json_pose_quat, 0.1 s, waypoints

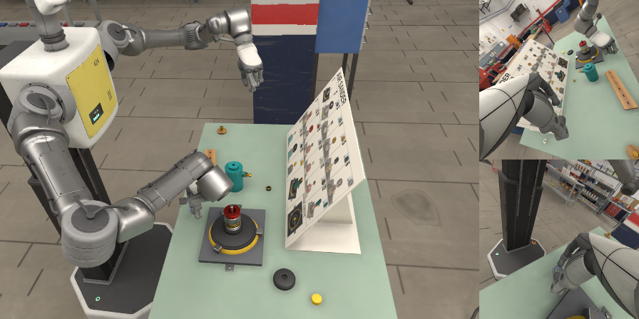R 441 -182 25, -16 -7 -99, -50 87 2, 5, tips 17 36 122, 19 66 123, 7 48 68, -11 46 60. L 571 218 234, 0 0 -100, -54 84 0, 14, tips 16 -29 122, 18 -72 124, 7 -47 80, -11 -43 72. Base. Camera 729 -917 910, -13 74 -66, 99 14 -4
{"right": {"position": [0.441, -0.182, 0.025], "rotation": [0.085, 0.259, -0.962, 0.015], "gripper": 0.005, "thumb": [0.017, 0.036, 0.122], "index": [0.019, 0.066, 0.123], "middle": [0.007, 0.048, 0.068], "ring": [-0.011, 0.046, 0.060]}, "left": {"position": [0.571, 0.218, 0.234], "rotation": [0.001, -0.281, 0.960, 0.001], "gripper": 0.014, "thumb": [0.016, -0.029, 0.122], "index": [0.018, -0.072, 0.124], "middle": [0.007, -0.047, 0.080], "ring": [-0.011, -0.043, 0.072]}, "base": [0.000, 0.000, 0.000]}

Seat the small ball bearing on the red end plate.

{"right": {"position": [0.494, -0.207, 0.107], "rotation": [0.084, 0.219, -0.972, 0.013], "gripper": 0.000, "thumb": [0.017, 0.042, 0.120], "index": [0.019, 0.061, 0.121], "ring": [-0.011, 0.046, 0.061]}, "left": {"position": [0.572, 0.218, 0.234], "rotation": [0.000, -0.288, 0.958, 0.001], "gripper": 0.015, "thumb": [0.016, -0.030, 0.122]}}
